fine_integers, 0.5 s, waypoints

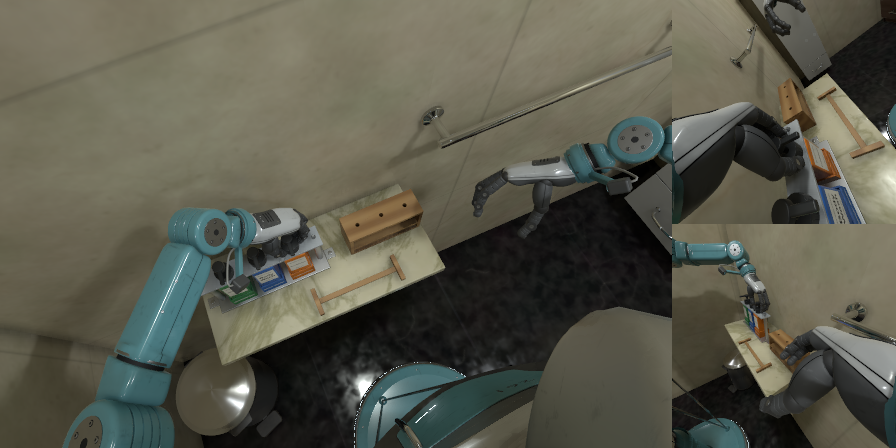R 344 -235 191, -34 55 -77, 85 52 -1, 66, tips 15 6 124, 21 87 125, 4 88 125. L 500 120 142, 0 0 -100, -19 98 0, 25, tips 22 -27 124, 20 -68 125, 4 -65 125. Base. Camera 192 111 859, 39 -11 -92, -44 -90 -7
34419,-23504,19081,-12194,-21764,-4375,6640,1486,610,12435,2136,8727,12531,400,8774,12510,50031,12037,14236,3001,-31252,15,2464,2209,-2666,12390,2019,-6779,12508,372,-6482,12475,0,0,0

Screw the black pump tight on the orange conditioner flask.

34390,-23515,19096,-12191,-21766,-4381,6648,1488,594,12434,2132,8708,12524,402,8794,12513,49791,11917,14259,1029,-31381,19,989,1645,-3466,12215,2045,-6105,12330,357,-6203,12384,15,23,4
